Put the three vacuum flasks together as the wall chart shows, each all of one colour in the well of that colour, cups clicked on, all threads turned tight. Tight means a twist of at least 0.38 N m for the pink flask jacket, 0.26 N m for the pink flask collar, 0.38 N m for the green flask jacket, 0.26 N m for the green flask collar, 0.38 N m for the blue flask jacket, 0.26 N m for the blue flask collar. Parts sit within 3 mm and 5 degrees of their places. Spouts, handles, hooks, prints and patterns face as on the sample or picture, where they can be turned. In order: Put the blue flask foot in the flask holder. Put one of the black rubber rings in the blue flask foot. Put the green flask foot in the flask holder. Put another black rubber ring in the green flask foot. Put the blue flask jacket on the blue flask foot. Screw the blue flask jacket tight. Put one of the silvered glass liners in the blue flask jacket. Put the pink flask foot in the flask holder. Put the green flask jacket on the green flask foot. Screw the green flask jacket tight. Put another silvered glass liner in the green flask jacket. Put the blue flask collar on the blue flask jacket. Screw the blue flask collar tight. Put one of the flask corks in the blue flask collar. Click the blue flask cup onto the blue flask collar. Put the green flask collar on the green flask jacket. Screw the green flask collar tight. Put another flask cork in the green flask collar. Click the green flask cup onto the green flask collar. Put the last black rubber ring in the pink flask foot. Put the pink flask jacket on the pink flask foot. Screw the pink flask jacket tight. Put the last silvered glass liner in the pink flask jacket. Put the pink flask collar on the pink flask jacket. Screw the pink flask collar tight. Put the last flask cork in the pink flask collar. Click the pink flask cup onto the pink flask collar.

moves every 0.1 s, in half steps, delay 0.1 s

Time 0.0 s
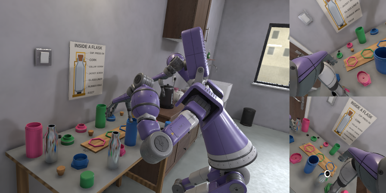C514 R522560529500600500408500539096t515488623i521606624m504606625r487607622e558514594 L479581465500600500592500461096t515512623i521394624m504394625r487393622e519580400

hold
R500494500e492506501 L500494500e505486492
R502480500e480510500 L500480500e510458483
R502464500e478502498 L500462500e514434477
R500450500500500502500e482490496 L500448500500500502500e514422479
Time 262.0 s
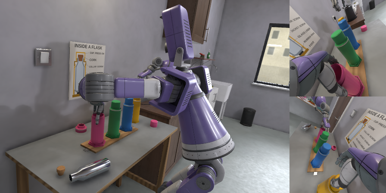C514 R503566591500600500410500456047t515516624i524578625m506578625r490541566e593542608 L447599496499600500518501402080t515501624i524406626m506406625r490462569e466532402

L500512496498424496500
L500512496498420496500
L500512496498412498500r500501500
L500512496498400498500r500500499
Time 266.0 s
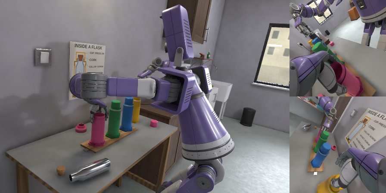C514 R503566591500600500410500456047t515516624i524578625m506578625r490541566e593542608 L447600496500600500427500432065t516494624i524414625m506414625r489455559e457535418

hold
hold
L500508500500512500500
L500508498500520500500
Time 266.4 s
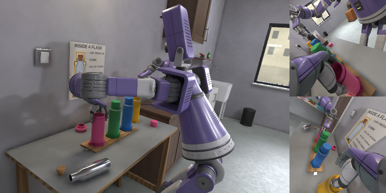C514 R503566590500600500410500456047t515516624i524578625m506578625r490541566e593542608 L447600496500600500425500434065t516495624i524414625m507414625r489455559e456535419

L500508500500514498500
L500508500500506498500
hold
hold
L500508500500512498500
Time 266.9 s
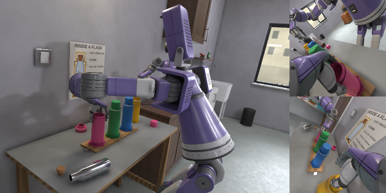C514 R503566590500600500410500456047t515516624i524578625m506578625r490541566e593542608 L447600496500600500421500438065t516495624i524414625m507414625r489455559e456535420

L500508500500520498500
L500508500500516498500
hold
hold
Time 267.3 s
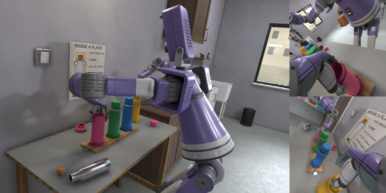C514 R503566591500600500410500456047t515516624i524578625m506578625r490541566e593542608 L447600496500600500416500446065t516495624i524414625m507414625r489455559e455536422

Lt497478498i499507500m500509499
L500506500t499492500i500502500m500503500r500500499
Lt500501500i500499500m500499500r500500501
Lt500501500i500499500m500499500r500500501
Lt500501500i500498500m500498500r500501500
L500506498500496500500t500502500i500498500m500498500r500500499
L500506498500474500500t499505500i500494500m500494500r500501501
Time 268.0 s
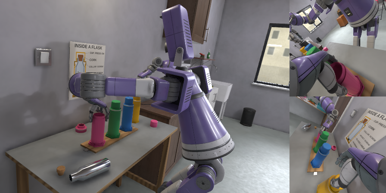C514 R503566591500600500410500456047t515516624i524578625m506578625r490541566e593542608 L447600496500600501417500445071t516498624i524412625m507412625r489455559e455536422

L500506498498448500500t499505500i500494500r500501502
L498506498498420498500i499496500m499496500r501503505e526492442
L498508498498402498500t499500500r501503505
L500510496500410498500t500498500r501505507
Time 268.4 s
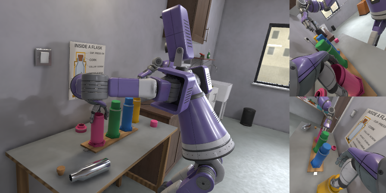C514 R503566591500600500410500456047t515516624i524578625m506578625r490541566e593542608 L447599497500600500458500409081t515503624i524406625m506407625r490457563e461534410

L500510496500428498500t500495500i500504500m500503500
L498510496498448498500t500493500i500506500m500505500r500502502
L500512496498466498500t500493500i500506500m500505500e507492491
L500512496498482498500t500496500i500501500m500501500e502494498
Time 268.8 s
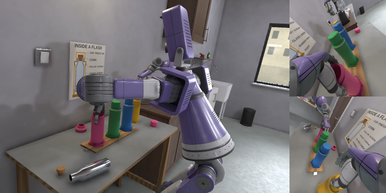C514 R503566591500600500410500456047t515516624i524578625m506578625r490541566e593542608 L447599497499600501497501400072t516498624i524412625m506411625r490460567e465533404

Lt500488501i500503501m500503500r500500498
Lt500479500i500507501m500507500r500500497
Lt500476499i499509500m500509499
Li499508499m500508499r500500497
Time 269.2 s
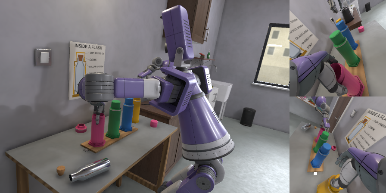C514 R503566590500600500410500456047t515516624i524578625m506578625r490541566e593542608 L447599496499600501499501400066t517495624i524415626m506414625r490459565e465533403

L498510498498502498500t499476498i499508499m500508499r500500497
L498510498498510498500t499471497i499510499m500510499r500500497
L498510498498516498500r500500497
L498510498500514498500r500500497
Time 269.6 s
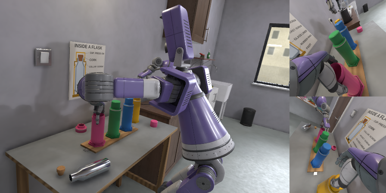C514 R503566590500600500410500456047t515516624i524578625m506578625r490541566e593542608 L447599496499600500494500400064t519495625i523416625m506415625r490458563e464533404

Lt496471497r500500497
Lr500500497
L500510498
L500510498498504498500t495471497r500499497
L498510498498522498500
